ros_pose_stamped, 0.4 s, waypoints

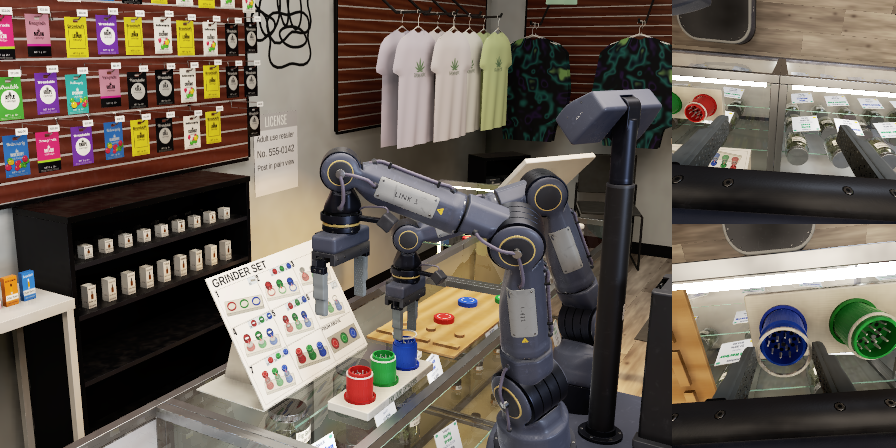R 409 53 107, 0 0 -100, 0 100 0, 56. L 309 472 323, 0 0 -100, 0 100 0, 110. Base. Camera -368 1510 748, 54 -81 -23, -83 -55 0
right_pose: {position: {x: 0.4085, y: 0.0527, z: 0.1069}, orientation: {x: -0.002, y: 1.000, z: 0.000, w: 0.001}}
right_gripper: {position: 0.0559}
left_pose: {position: {x: 0.3087, y: 0.4723, z: 0.3231}, orientation: {x: 0.000, y: -1.000, z: 0.000, w: 0.001}}
left_gripper: {position: 0.1100}
base: {forward: 0.0000, left: 0.0000, turn_left: 0.000}

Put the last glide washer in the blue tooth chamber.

right_pose: {position: {x: 0.4083, y: 0.0526, z: 0.0953}, orientation: {x: -0.002, y: 1.000, z: 0.000, w: 0.001}}
right_gripper: {position: 0.0539}
